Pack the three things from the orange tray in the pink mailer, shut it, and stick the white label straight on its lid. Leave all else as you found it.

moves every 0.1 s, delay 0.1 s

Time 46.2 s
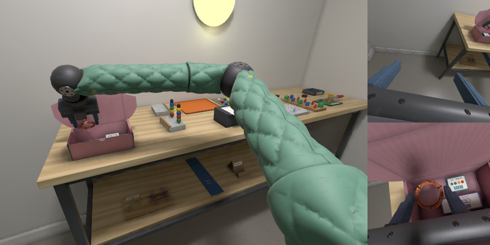C525 R407574401479585549592500540061e544530392 L338541242480558579597500524110e341610125 E467524

hold
R500507503
R499516506
R498524508
R498525508
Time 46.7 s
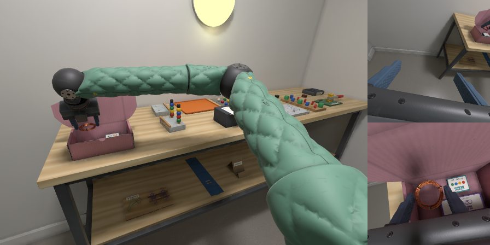C525 R407578402479585549592500540061e544532392 L338541242480558579597500524110e341610125 E467524

R500527505
R501525502e495512502
R502520500
R501515499
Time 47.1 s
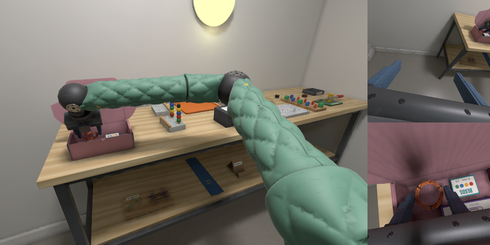C525 R406589404479585549592500540061e543537393 L338541242480558579597500524110e341610125 E467524

R501511500
R501508500500500500509
R501503500
hold
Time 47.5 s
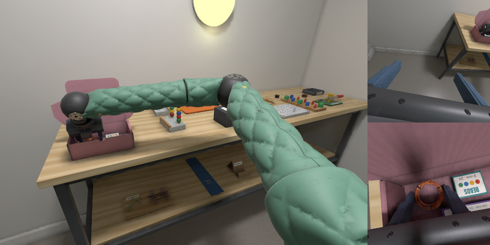C525 R406595404479585549592500540061e543540394 L338541242480558579597501524110e341610125 E467524

hold
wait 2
R502487499
R503475498
R503463496
